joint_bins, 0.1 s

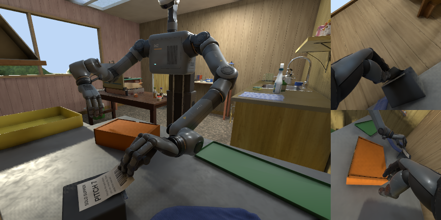R joints 31 39 -31 101 72 -73 -30, 560 -108 135, -5 2 -100, 31 95 0, 34, tips 17 21 124, 26 72 125, 6 72 125, -15 72 121. L joints 34 44 -59 62 74 39 -8, 750 279 106, 84 -26 -47, -46 13 -88, 0, tips 17 -40 123, 24 -52 125, 6 -53 125, -13 -52 120. Torso joints 722. Base. Camera 966 524 339, -82 -51 -27, -53 85 1

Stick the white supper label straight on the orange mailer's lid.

128 128 128 128 128 128 128 90 128 128 128 128 128 128 128 128 128 128 128 128 127 132 135 137 132 121 122 0 128 128 128 128 128 128 128 128 128 128 128 128 128 128 128 128
